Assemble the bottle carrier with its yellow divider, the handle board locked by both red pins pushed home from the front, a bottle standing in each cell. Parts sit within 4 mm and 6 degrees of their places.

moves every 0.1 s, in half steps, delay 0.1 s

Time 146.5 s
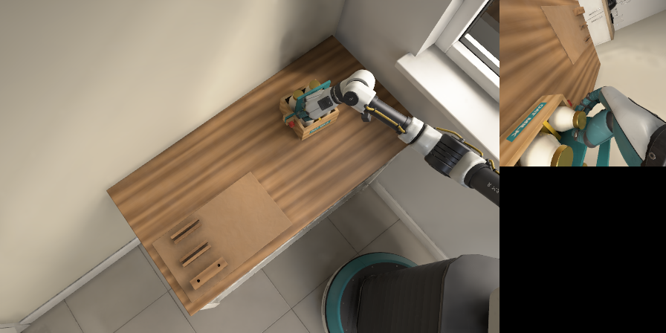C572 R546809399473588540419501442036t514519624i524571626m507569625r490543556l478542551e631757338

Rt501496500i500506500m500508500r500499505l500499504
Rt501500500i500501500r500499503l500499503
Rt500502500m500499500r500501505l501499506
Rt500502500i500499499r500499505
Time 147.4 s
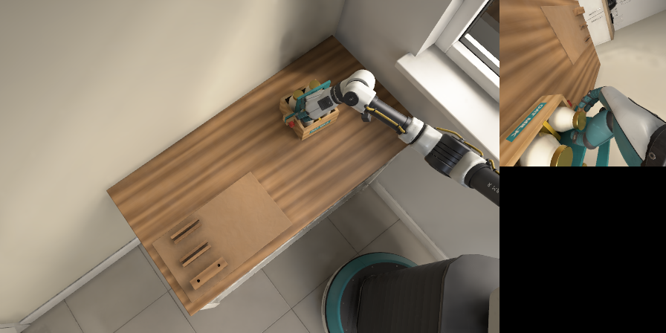C572 R546808399473588540419501442048t515516624i524578625m507578625r490540566l479539559e631757338

R505472493t500488500i500512500m500512500
R508446489t500486500i500514500m500514500
R516426485
R522418484
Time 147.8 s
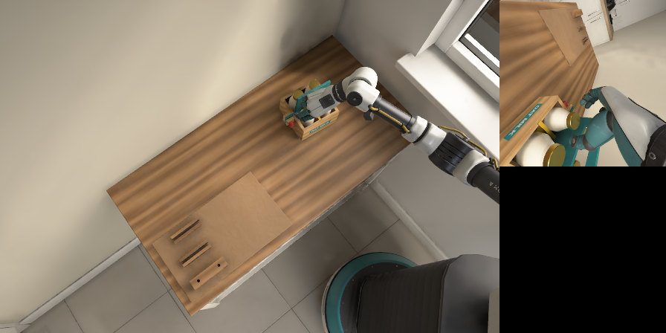C572 R547800398473588540418501442072t515503624i524591625m507591625r490540566l479539559e637757340

R528406485
R531402489
R527414490
R519438491
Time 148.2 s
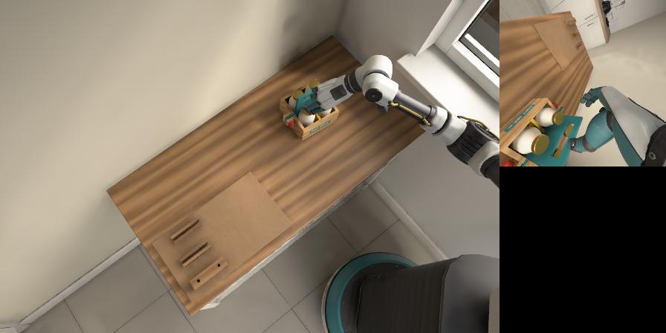C572 R552784396473587540418501442075t515502624i524592625m507592625r490540566l479539559e646753345

R509466494
hold
hold
hold
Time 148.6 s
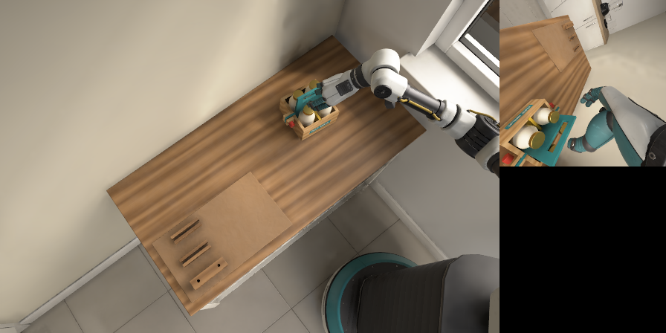C572 R554778396473588540418501442075t515502624i524592625m507592625r490540566l479539559e650749348

hold
hold
R502498498
hold
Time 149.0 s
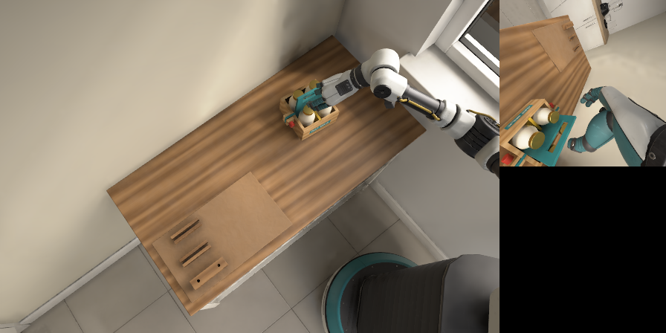C572 R554778396473588540419501442075t515502624i524592625m507592625r490540566l479539559e650749348

hold
hold
hold
hold
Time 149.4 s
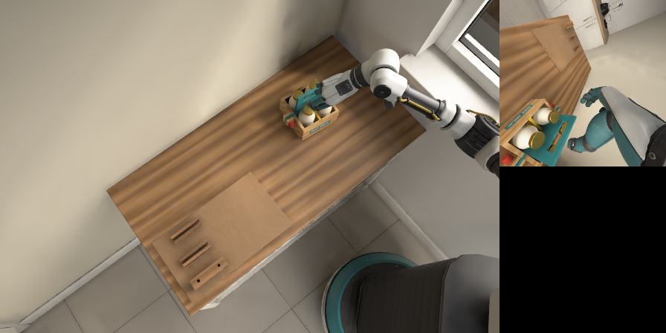C572 R554778396473588540419501442075t515502624i524592625m507592625r490540566l479539559e650749348

done
